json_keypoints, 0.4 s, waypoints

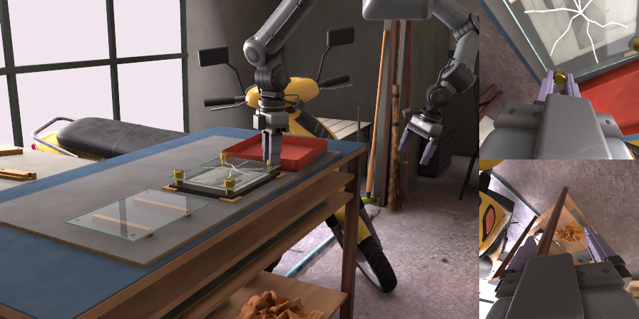R -67 -121 832, 30 0 -95, -73 65 -23, 94. L 248 422 921, 0 0 -100, 72 -70 0, 24. Base. Camera -167 1670 1260, 36 -90 -25, -93 -37 0
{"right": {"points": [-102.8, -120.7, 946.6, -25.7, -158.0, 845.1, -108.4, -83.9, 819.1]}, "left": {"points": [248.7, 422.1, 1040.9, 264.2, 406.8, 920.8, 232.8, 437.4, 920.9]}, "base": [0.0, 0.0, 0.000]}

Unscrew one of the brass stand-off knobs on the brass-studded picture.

{"right": {"points": [-102.9, -120.7, 946.7, -25.8, -158.0, 845.1, -108.5, -84.0, 819.1]}, "left": {"points": [248.7, 422.1, 1040.8, 269.6, 401.6, 920.7, 227.3, 442.6, 920.9]}, "base": [0.0, -0.1, 0.000]}
